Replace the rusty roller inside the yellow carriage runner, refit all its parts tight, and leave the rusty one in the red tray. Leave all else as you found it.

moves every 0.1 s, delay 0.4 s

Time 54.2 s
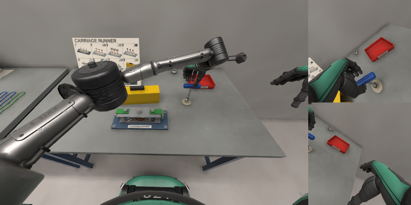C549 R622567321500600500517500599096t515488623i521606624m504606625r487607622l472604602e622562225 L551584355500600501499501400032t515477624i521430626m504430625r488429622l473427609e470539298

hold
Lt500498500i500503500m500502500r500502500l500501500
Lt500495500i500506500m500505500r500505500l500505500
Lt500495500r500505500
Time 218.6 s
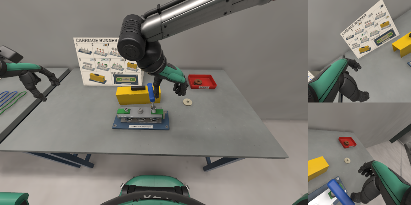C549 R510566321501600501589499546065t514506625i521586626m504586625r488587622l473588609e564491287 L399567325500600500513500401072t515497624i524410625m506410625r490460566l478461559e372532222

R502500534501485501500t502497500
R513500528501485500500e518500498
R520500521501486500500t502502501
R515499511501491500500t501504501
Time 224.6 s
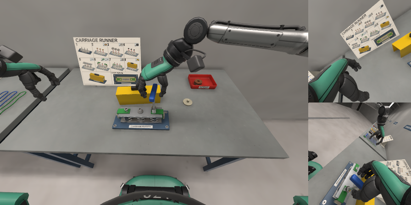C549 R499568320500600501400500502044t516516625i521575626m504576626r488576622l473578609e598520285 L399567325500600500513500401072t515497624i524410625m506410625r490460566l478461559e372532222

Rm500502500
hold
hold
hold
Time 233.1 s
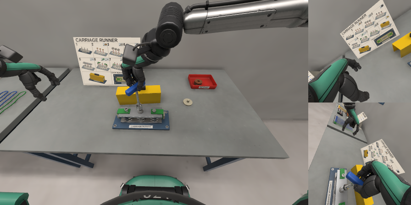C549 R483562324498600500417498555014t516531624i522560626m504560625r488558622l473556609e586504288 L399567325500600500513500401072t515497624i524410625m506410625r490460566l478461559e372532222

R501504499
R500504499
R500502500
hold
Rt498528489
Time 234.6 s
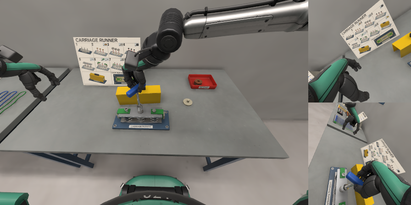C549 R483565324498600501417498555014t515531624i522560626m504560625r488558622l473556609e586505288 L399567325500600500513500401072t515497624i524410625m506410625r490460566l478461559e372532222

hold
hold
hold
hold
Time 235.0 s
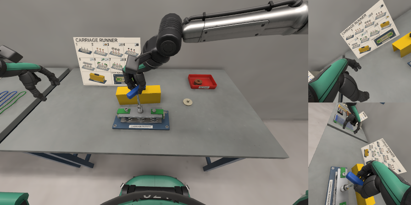C549 R483567323498600501417498555014t515531624i522560626m504560625r488558622l473556609e586506288 L399567325500600500513500401072t515497624i524410625m506410625r490460566l478461559e372532222

R501499499t497528489l501500500
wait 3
R500500500500514500500
R500500500500528500500
R499500499500533500500
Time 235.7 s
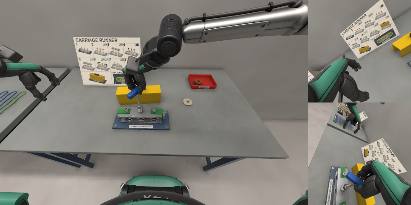C549 R484567323498600501417498555014t515530624i522560626m504560625r488558622l473557609e587506288 L399567325500600500513500401072t515497624i524410625m506410625r490460566l478461559e372532222

R499500499500533500500e476481500
R499501499500534500500
R499501499500534500500
R499501499500533499500e467488502
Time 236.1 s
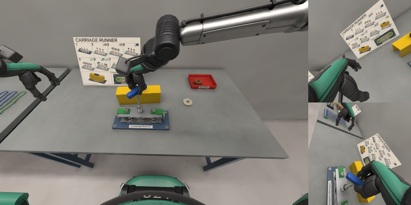C549 R484567324498600502434498575014t514530624i522560626m504560625r488559622l473557609e582501287 L399567325500600500513500401072t515497624i524410625m506410625r490460566l478461559e372532222

R499501499500533499500i499485494r500494497l499500500
R499501499500534500500
R500501499500534500500e466496501
R500501499499534500500
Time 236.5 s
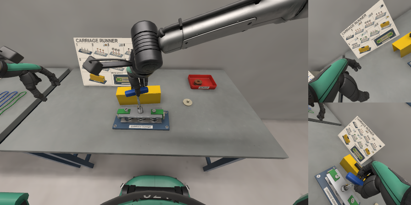C549 R484567324499600503477497597014t514530624i522560626m504560625r488559622l473557609e570495288 L399567325500600500513500401072t515497624i524410625m506410625r490460566l478461559e372532222

R500501499499531500500t499522493i499489496m500495498r501496498l500499500
R500501499500519500500t499508498i500496499m500498499r500499499
R500501500500507499500t500499500i500501500m500501500r500501500l500501500
R500500500i500502500m500502500r500501500l500502500
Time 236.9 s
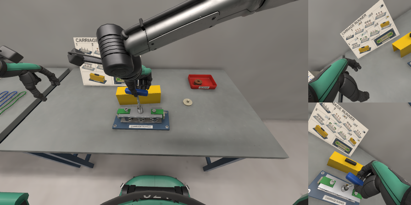C549 R484567324500600504526496596014t514530624i522559626m504559625r487558621l472557609e557493289 L399567325500600500513500401072t515497624i524410625m506410625r490460566l478461559e372532222

Rt500499500i500502500m500502500r500502500l500503500
Rt500499500i500503500m500503500r500503500l500503500
Rt500496499i500507500m500505500r500507500l500507500
Rm500506500r500508500l499511500
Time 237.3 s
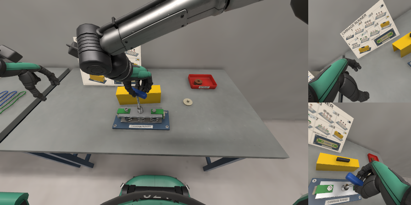C549 R484568324501600504548496587017t514528625i522560626m504560625r487559621l472558609e552494289 L399567325500600500513500401072t515497624i524410625m506410625r490460566l478461559e372532222

Rt501498500l500509500
hold
R499500501500501500500
R489500508499504501500t500501500
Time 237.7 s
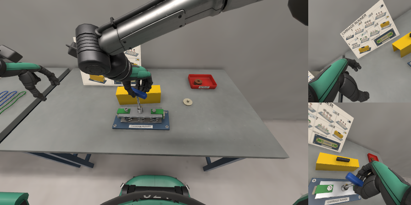C549 R484568324501600504548496588022t514527625i522564626m504563625r487563621l473562609e552494289 L399567325500600500513500401072t515497624i524410625m506410625r490460566l478461559e372532222

R480500514498506501500t500504500i499496500m500498501r501497500l500497500e480517508
R484500511498504500500t500506500i499493500m500496501r501495500l500495500e485516507
Rm500495500l500495500
Rt500505500i500493500m500494500r500495500l500495500
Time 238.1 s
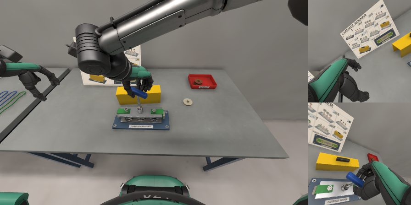C549 R483568324501600504548496587029t515524625i522568626m504568625r487569621l473570609e551494289 L399567325500600500513500401072t515497624i524410625m506410625r490460566l478461559e372532222

Rt500502500i500493500m500494500r500495500l500495500
Rt500500499i500498500m500494500l500494500
Rt501508498i500495498m500499499r500493500l500493500
Rt502521494i500491496m500498498
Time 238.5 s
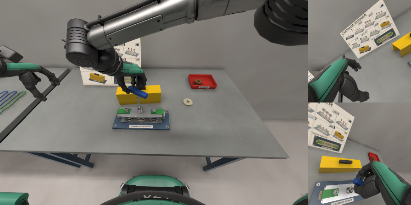C550 R478568328501600501553498585019t515529625i521563626m504565626r488565621l473566609e546499291 L399567325500600500513500401072t515497624i524410625m506410625r490460566l478461559e372532222

Rt503531489i499487495m500496497r500497499
Rt503531488i499485494m500494497r500495498
Rt502530488i499483494m501493497r501494498l500499500
R500498500500502500500i499482493r501495498
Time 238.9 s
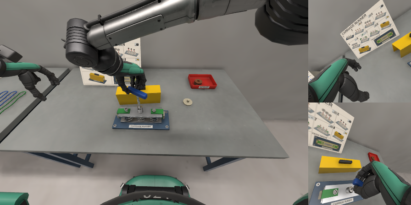C549 R478568328501600502553498585017t515528625i521559626m504560626r488560622l473558609e546498291 L399567325500600500513500401072t515497624i524410625m506410625r490460566l478461559e372532222

R500496500500503500500r501495498e501504502
R501494502500503500500m500493497e502507504
R503494504500504500500e503509505
R505496505500507500500e501508504
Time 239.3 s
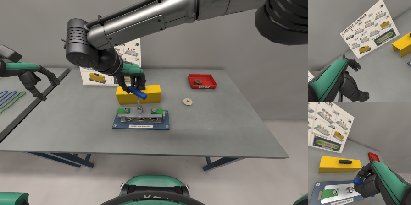C549 R478568328501600502553498585014t516531624i521561626m504561625r487559622l473557609e546498291 L399567325500600500513500401072t515497624i524410625m506410625r490460566l478461559e372532222

R506499505500509500500t501522492i500486495m500495498r500496499e499509504
R506499505500510500500t500508498i500495499m500498499r500499500e498512505
R506499505500512500500t500499500i500501500m500501500r500501500l500501500e498516506
R506500503500514500500t500498500m500501500r500502500l500502500e498518506
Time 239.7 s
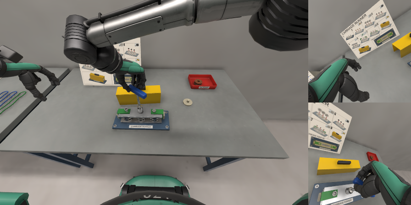C549 R479566329501600501558498581014t516531624i520561626m504560625r488559622l473556609e546502293 L399567325500600500513500401072t515497624i524410625m506410625r490460566l478461559e372532222

R506500502500515500500t500501500i500499500r500500499l500501500e495516505
R507500502500516500500t500501500i500500499r500500499l500501500e494511503
R508500502501517500500t500498500i500503500m500503500r500503500l500503500
R509500502500517500500t499493499i500510499m500509500r500511500l501509500
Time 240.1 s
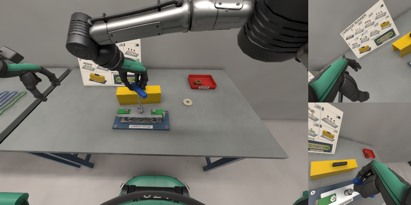C549 R481566331501600501571499571017t516530625i520562626m504561625r487560622l473556609e546509296 L399567325500600500513500401072t515497624i524410625m506410625r490460566l478461559e372532222

R511500503500516500500t499498499i500504499m500502500r500504500l500507500
R514500503500514500500t499495499i500505499m500505500r500507500l500509500e503498500
R516500502500512500500r500502500l499508500e506495500
R518500501500509500500t499492499i500507500m500509500r500509500l500511500e509494499
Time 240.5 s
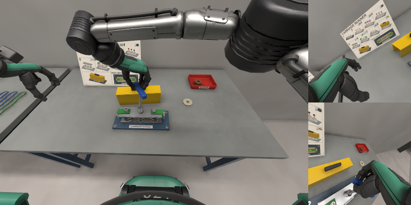C549 R484566332500600502586499551021t516528625i520564626m504563625r487562622l473559609e544512297 L399567325500600500513500401072t515497624i524410625m506410625r490460566l478461559e372532222

R517500499500506500500t499491499i500507500m500508500r500508500l500511500e511492499
R511499499t499492500e507493499
R504499499m500503500
hold
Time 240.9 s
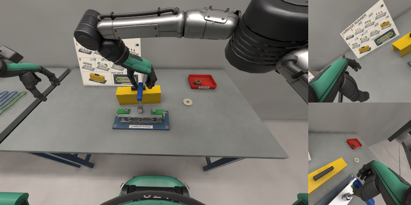C549 R489566333500600502594499535032t515522624i521569625m504568625r487569622l473569610e545512296 L399567325500600500513500401072t515497624i524410625m506410625r490460566l478461559e372532222

hold
R510500496500498500500t500498500i500504500m500504500r500504500l500503500e509491498
R519500491500495500500i500505500m500505500r500505500l500504500e519482495
R518499484500491500500t500495500i500507500m500506500r500507500l500506500e522480493
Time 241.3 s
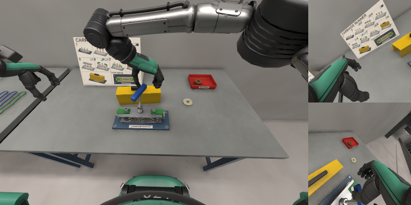C549 R494566333500600502595499530050t514512624i521576625m504576625r487577622l473579610e548509296 L399567325500600500513500401072t515497624i524410625m506410625r490460566l478461559e372532222

R510498478500487500500t500498500i500504500m500503500r500503500e517481492
R497499478500485499500t500494500i500506500m500506500r500506500l500506499e506485493
R485499482499485499500t499497500i500502500m500503500r500502500l500502500e495491496
R475500491499485499500t499491500i500506500m500507500r500507500l500503500
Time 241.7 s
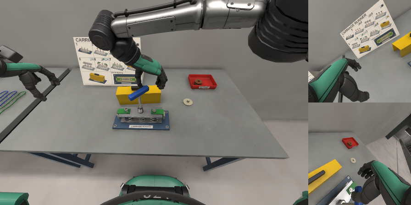C550 R499566330500600502594499535056t515509624i521580625m504581625r487581622l473583610e555503294 L399567325500600500513500401072t515497624i524410625m506410625r490460566l478461559e372532222

R470500503500485500500t499495500i500502500m500502500r500502500
R472501516500485500500t500490500i500507501m500507500r500507500l500506498
R478500527500485500500i500505500
R487500533500484500500t501494499
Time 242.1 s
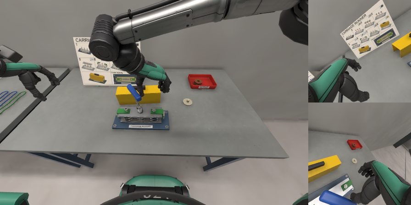C549 R497566323501600502586498552065t515506624i521586625m504586625r487586622l473589609e556499293 L399567325500600500513500401072t515497624i524410625m506410625r490460566l478461559e372532222

R497500534500484501500
R509500530501485501500t501500500e517500501
R517500524501486501500t501502501e525498500
R514499513t501504501e518499500
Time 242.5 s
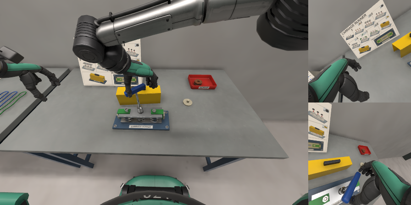C549 R485567330501600501570498572082t514496624i521592626m504592625r487593622l473594608e549502293 L399567325500600500513500401072t515497624i524410625m506410625r490460566l478461559e372532222

R506499504501497500500t501506501e508498499
Rt500505501
Rt500505500
Rt499504500
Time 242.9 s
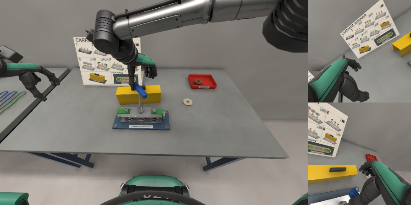C549 R489566341501600501553499585084t515494624i521593625m504593625r487594622l473595607e556502294 L399567325500600500513500401072t515497624i524410625m506410625r490460566l478461559e372532222

R505499500500498500500t499503500
R514499497500492500500
R519500491500487500500
R515500482500485500500t498501500
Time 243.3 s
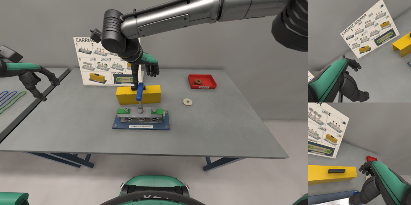C549 R489566342501600502552498585078t516500624i521593625m504593625r487594622l473595607e556501294 L399567325500600500513500401072t515497624i524410625m506410625r490460566l478461559e372532222

R505500475499485500500
R492500473499485500500t498499500
R480500477500485500500e497495498
R470500485500485500500t499498500
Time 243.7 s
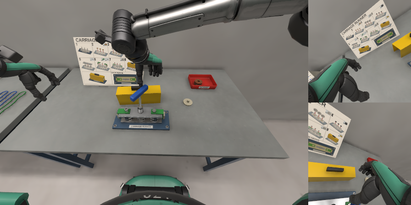C549 R495566339501600502540498592076t516502625i521593625m504593625r487594622l473595607e567500292 L399567325500600500513500401072t515497624i524410625m506410625r490460566l478461559e372532222

R465500495500485500500t500498500
R466500507499485500500t501498500
R471500518500485500500t502498500
R481500526500485501500
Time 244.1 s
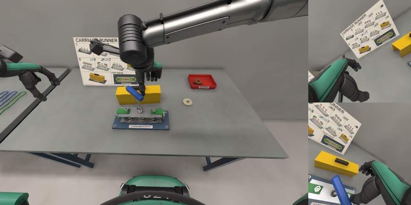C549 R490567329501600502519498598076t514502625i521593625m504593625r487594622l473595607e567499291 L399567325500600500513500401072t515497624i524410625m506410625r490460566l478461559e372532222

R493500528500485501500e502507503
R507500526501485501500t502501500
R516499519501485501500
R523500508500485500500
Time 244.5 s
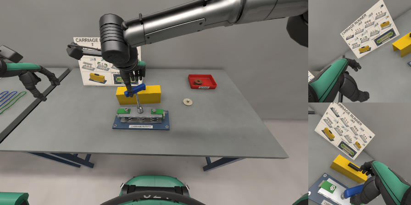C549 R476567333501600501496499600079t514499624i521593625m504593625r487594622l473595607e561503294 L399567325500600500513500401072t515497624i524410625m506410625r490460566l478461559e372532222

R524500495500485500500t499501500
R519500483500485500500
R510500474500485500500t498500500
R498500468500485500500e514497494
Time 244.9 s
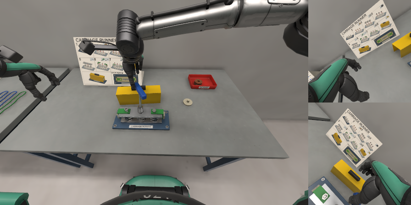C549 R479567342501600501474499596079t517499624i521593625m504593625r487594622l473595607e569505294 L399567325500600500513500401072t515497624i524410625m506410625r490460566l478461559e372532222

R486500469500485500500t499499499
R475500475499485500500
R468501484499485500500
R467500497500485500500
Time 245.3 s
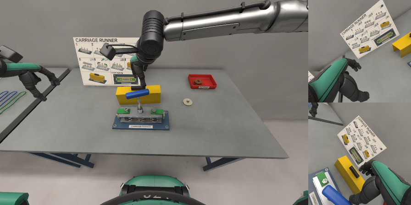C549 R485567334501600501453499588077t515501625i521593625m504593625r487594622l473595607e580506291 L399567325500600500513500401072t515497624i524410625m506410625r490460566l478461559e372532222

R470500508500485501500
R478500518500485501500t501500501
R489500523500485501500e491512506
R503500524500485501500t500501501
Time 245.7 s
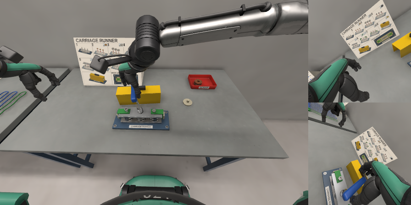C549 R475568325501600501434500575079t514499624i521593625m504593625r487594622l473595607e573508294 L399567325500600500513500401072t515497624i524410625m506410625r490460566l478461559e372532222

R514500519500485500500t500502501
R523500509501485500500
R526500497501485500500t499501500
R525500484500485500500
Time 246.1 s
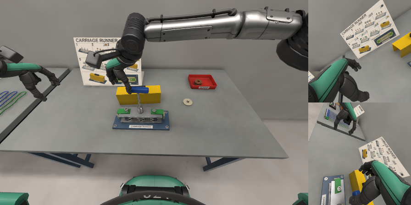C549 R467568333501600500419500558080t515498624i521593625m504593625r487594622l473595607e569513296 L399567325500600500513500401072t515497624i524410625m506410625r490460566l478461559e372532222

R519500475499485500500e523505493
R509500471500485500500
R502500472500485500500t500502499i500497500m500497500r500497500l500498501
R498501477499485500500t501504500i500496500m500498500
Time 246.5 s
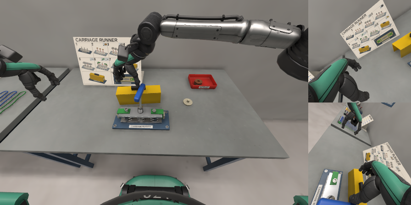C550 R475567335501600501409500541077t516501625i521593625m504593625r487594622l473595607e576517296 L399567325500600500513500401072t515497624i524410625m506410625r490460566l478461559e372532222

R497500483499485500500t501512501i500492501m500496500r500495500l500495502
R498500486499485499500t502523499i500486500m500492499
R499500488500485500500r500493500l500493501
R500499490500485500500t502521497i500489499m500493499
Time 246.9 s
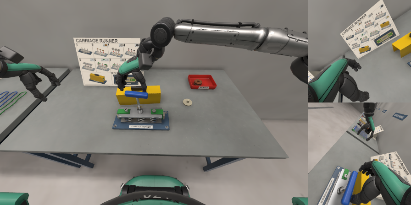C549 R480568323500600501401500517074t514503624i521592625m504592625r487592622l473594607e583521294 L399567325500600500513500401072t515497624i524410625m506410625r490460566l478461559e372532222

R500499491500485500500t500490500i500502500m500497501r500494500l499498500e494504503
R500500492500485500500t499485501i500505500r500497500l499499500
R500500493499488500500t499485501i500503501m500497501r500496500l500496500
R500500497499493500500t500497500l500497500
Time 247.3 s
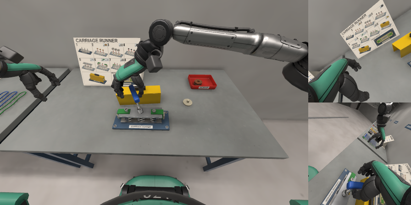C549 R479568317500600501400500494043t516522624i521578625m504584625r487586622l473587610e582525295 L399567325500600500513500401072t515497624i524410625m506410625r490460566l478461559e372532222

R503500502500500500500t500505500i500496500m500496500r500496500l500497500
R511500507500506500500t500507499m500499499l500497500
R515501513500511500500t501514498i500493499m500496499r500495500l500494500
R511502521500514500500t500502500i500497500m500496500l500497500
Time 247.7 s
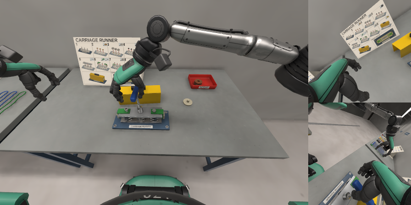C549 R479568314500600500403500476054t515512625i521581625m504582626r487582622l472584609e581526295 L399567325500600500513500401072t515497624i524410625m506410625r490460566l478461559e372532222

R505501522500514500500t500503500i500497500m500498500l500497500
R502500514t500512498i500492499m500495500l500499500
Rt500499500i500501500m500499500
Ri500502500
